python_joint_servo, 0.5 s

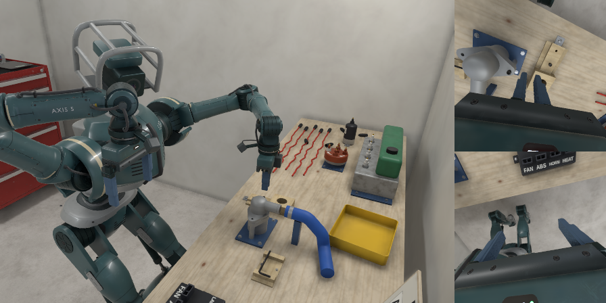R joints 8 132 28 122 144 -93 41, 270 -265 1059, 0 0 -100, 0 -100 0, 110. L joints 109 37 -100 98 -76 89 -114, 469 149 896, 1 1 -100, -11 99 0, 15. Torso joints 247. Base. Camera 735 -789 1480, -36 83 -43, 91 41 3
right.servo_j([0.142, 2.303, 0.487, 2.128, 2.517, -1.619, 0.719])
right.gripper.move(0.110)
left.servo_j([1.897, 0.638, -1.747, 1.705, -1.323, 1.557, -1.984])
left.gripper.move(0.015)
torso.move(0.247)
base.move(0.000, 0.000, 0.000)

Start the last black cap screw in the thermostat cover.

right.servo_j([0.142, 2.304, 0.487, 2.129, 2.517, -1.619, 0.720])
left.servo_j([1.946, 0.782, -1.860, 1.814, -1.327, 1.491, -0.952])
